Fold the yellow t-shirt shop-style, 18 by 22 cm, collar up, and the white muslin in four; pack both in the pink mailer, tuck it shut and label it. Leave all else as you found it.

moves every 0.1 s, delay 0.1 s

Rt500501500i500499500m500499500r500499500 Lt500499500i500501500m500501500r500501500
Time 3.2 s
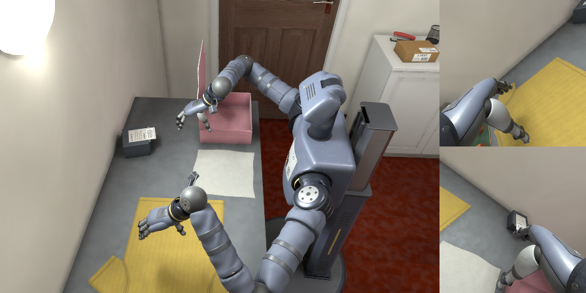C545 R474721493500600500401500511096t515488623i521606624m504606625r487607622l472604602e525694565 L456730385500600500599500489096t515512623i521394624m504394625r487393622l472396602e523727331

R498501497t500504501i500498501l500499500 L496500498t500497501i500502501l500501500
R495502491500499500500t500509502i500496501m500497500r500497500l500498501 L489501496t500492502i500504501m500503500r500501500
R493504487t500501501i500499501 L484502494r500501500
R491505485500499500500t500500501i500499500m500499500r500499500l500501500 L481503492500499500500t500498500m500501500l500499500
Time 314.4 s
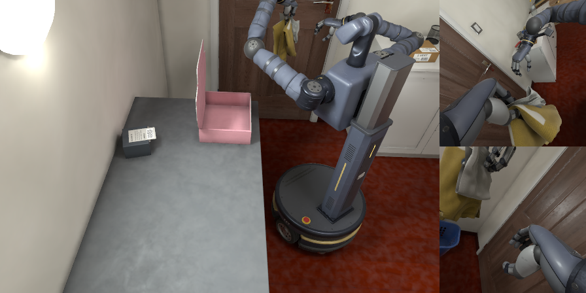C545 R637719685466591525427458554040t515519624i521574625m504575625r488575622l473578609e749709652 L586689664507600505420509440002t515467625i521450625m504449627r487453622l472451609e537689592

B500500511
B500500510
B500500509
B500500509
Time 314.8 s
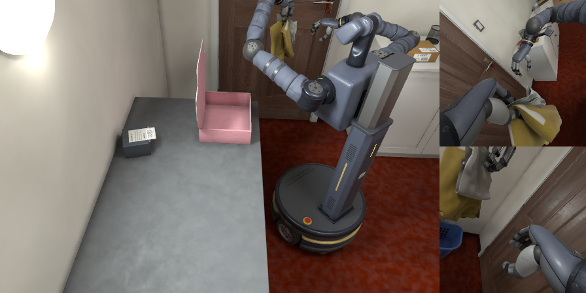C545 R633719685465591524426458552040t515519624i521574625m504575625r488575622l473578609e746709656 L583689662507600506422509438002t515467625i521450625m504449627r487453622l472451609e536689588

B500500508
B500500507
B500500506
B500500505
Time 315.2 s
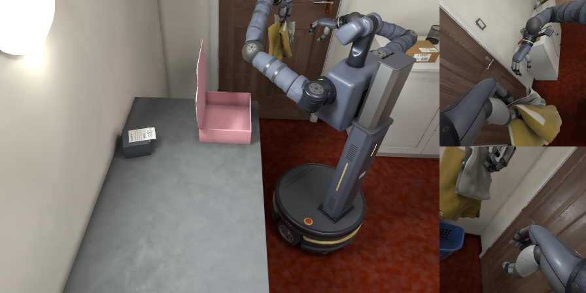C545 R630719684465591523425458550040t515519624i521574625m504575625r488575622l473578609e743709658 L580689661507600506424509436002t515467625i521450625m504449627r487453622l472451609e535689585

B500500504
B500500503
hold
B500500501
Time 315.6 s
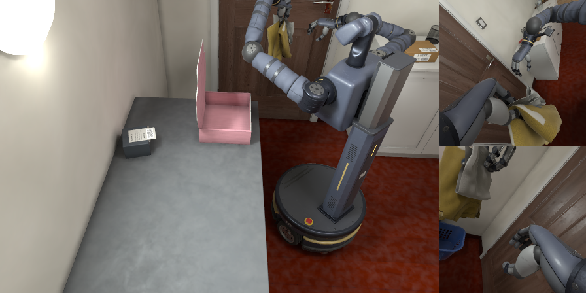C545 R628719684464591522424458549040t515519624i521574625m504575625r488575622l473578609e742709659 L579689660507600506424509435002t515467625i521450625m504449627r487453622l472451609e535689583

B500500506
B500500519
B500500535
R497500499 B500500549
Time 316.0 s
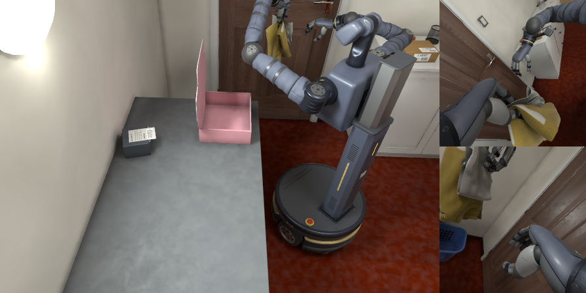C545 R624719683463591521422458547040t515519624i521574625m504575625r488575622l473578609e739709661 L575689657506600506427508432002t515467625i521450625m504449627r487453622l472451609e534689581

Lm500508496 B500500559
L499499498 B500500566
B500500569
R500499499 L500499499 B500500569
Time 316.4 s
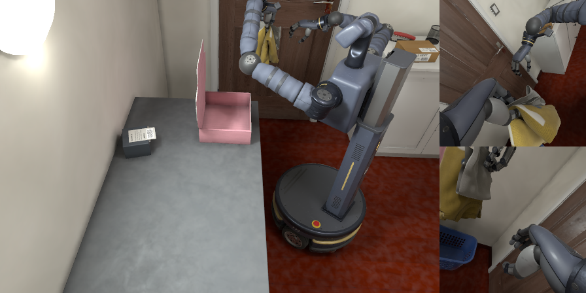C545 R599719676460591514415458531040t515519624i521574625m504575625r488575622l473578609e718709675 L557689641505600507441509420002t515467625i521450625m503450626r487453622l472451609e531689560

Le500497498 B500500564
L500500500 B500500556
B500500544
R502500501 B500500530
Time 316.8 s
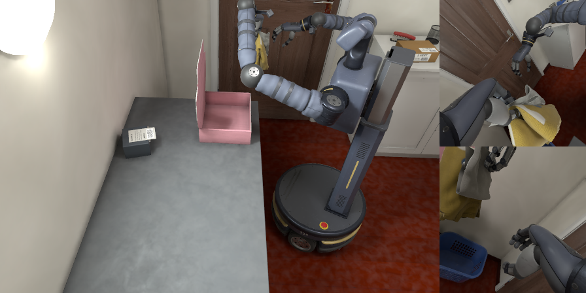C545 R577719664459591506410458515040t515519624i521574625m504575625r488575622l473578609e693709686 L541689622504600508457509410002t515467625i521450625m503450626r487453622l472451609e532688536

L501500501 B500500514
R502500502 L502500502
hold
hold
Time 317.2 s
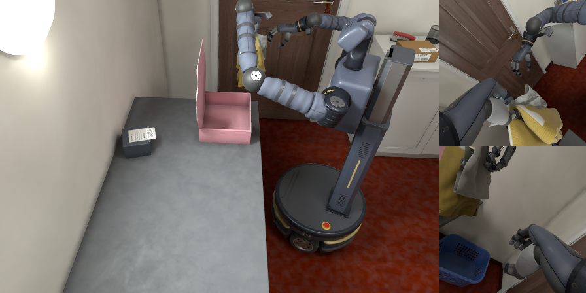C545 R573719662458591505410458511040t515519624i521574625m504575625r488575622l473578609e685709688 L539689618503600508460509409002t515467625i521450625m503450626r487453622l472451609e533688530

hold
hold
hold
hold
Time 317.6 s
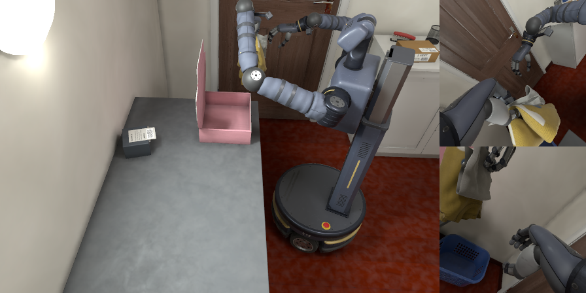C545 R573719662458591505410458512040t515519624i521574625m504575625r488575622l473578609e686709688 L539689619503600508460509409002t515467625i521450625m503450626r487453622l472451609e533688530

hold
hold
hold
hold
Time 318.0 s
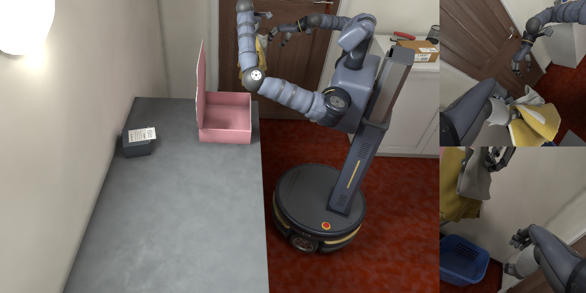C545 R573719662458591505410458512040t515519624i521574625m504575625r488575622l473578609e686709688 L539689619503600508460509409002t515467625i521450625m503450626r487453622l472451609e533688530

hold
hold
hold
hold
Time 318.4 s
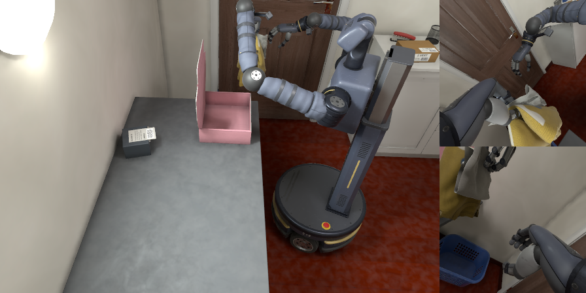C545 R573719662458591505410458512040t515519624i521574625m504575625r488575622l473578609e686709688 L539689619503600508460509409002t515467625i521450625m503450626r487453622l472451609e533688530

hold
hold
hold
hold
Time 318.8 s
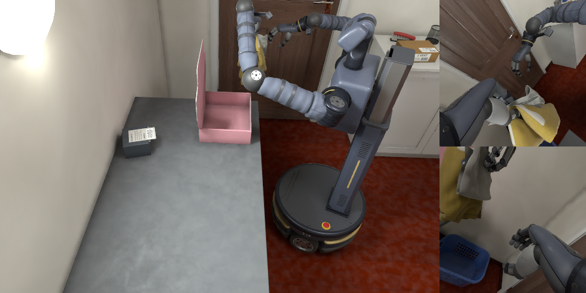C545 R573719662458591505410458512040t515519624i521574625m504575625r488575622l473578609e686709688 L539689619503600508460509409002t515467625i521450625m503450626r487453622l472451609e533688530

hold
hold
hold
hold
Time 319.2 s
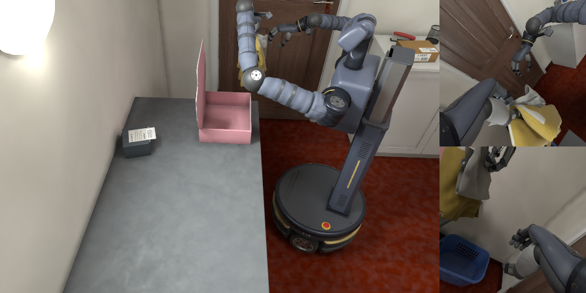C545 R573719662458591505410458512040t515519624i521574625m504575625r488575622l473578609e686709688 L539689619503600508460509409002t515467625i521450625m503450626r487453622l472451609e533688530

hold
hold
hold
hold
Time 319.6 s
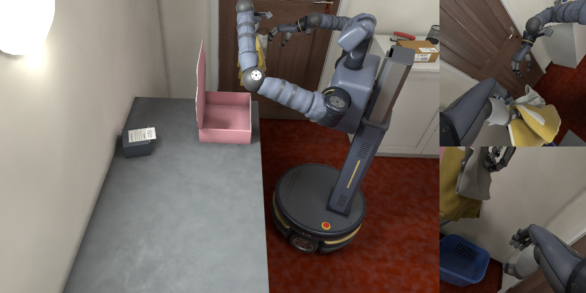C545 R573719662458591505410458512040t515519624i521574625m504575625r488575622l473578609e686709688 L539689619503600508460509409002t515467625i521450625m503450626r487453622l472451609e533688530

hold
hold
hold
hold
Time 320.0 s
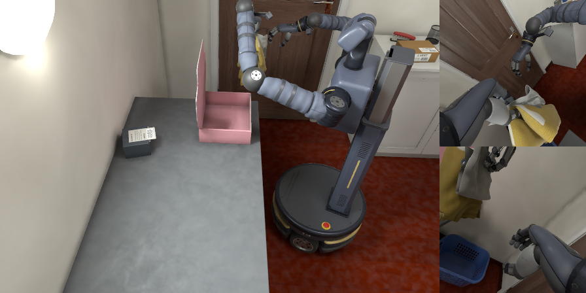C545 R573719662458591505410458512040t515519624i521574625m504575625r488575622l473578609e686709688 L539689619503600508460509409002t515467625i521450625m503450626r487453622l472451609e533688530

hold
hold
hold
hold
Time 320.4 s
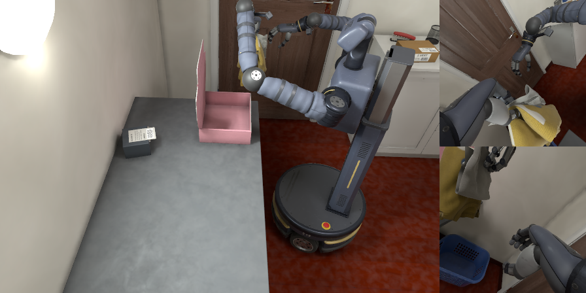C545 R573719662458591505410458512040t515519624i521574625m504575625r488575622l473578609e686709688 L539689619503600508460509409002t515467625i521450625m503450626r487453622l472451609e533688530

hold
hold
hold
hold
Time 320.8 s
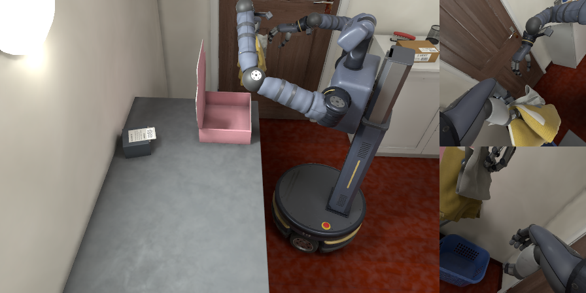C545 R573719662458591505410458512040t515519624i521574625m504575625r488575622l473578609e686709688 L539689619503600508460509409002t515467625i521450625m503450626r487453622l472451609e533688530

hold
hold
L493501500501498500500
L487502501502495499500
